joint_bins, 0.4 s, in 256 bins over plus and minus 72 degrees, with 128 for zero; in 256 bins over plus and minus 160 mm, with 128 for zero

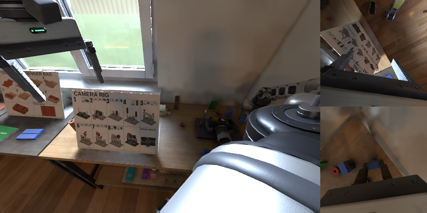R joints 73 107 -121 64 -66 37 20, 114 -763 49, 9 -24 -97, -94 -33 -1, 33. L joints 118 5 -87 76 -63 102 -105, 402 -40 410, 0 0 -100, 0 100 0, 110. Torso joints 416. Base. Head -40 41. Camera 104 -54 537, 58 -48 -66, -64 -76 0

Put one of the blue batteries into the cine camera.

115 143 164 143 109 152 156 65 128 128 128 128 128 128 128 255 128 128 128 128 128 128
